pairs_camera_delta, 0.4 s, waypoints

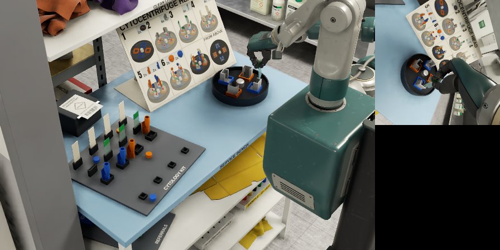R 229 -198 1760, 8 56 82, -89 -33 31, 0, tips 15 39 124, 24 51 126, 6 52 125, -10 42 57, -22 42 52. Base. Camera 1113, 0 -77 -64

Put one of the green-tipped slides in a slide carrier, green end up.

position x=-1 y=+3 z=+1 rotation rx=+0.4 ry=+0.8 rz=+0.6 grip=+1 thumb thumb_x=+2 thumb_y=+8 thumb_z=-2 index index_x=-1 index_y=-5 index_z=-1 middle middle_x=+0 middle_y=-2 middle_z=-1 ring ring_x=+0 ring_y=-1 ring_z=+1 little little_x=+0 little_y=+0 little_z=+0 | base forward=+0 left=+0 turn_left=+0.0
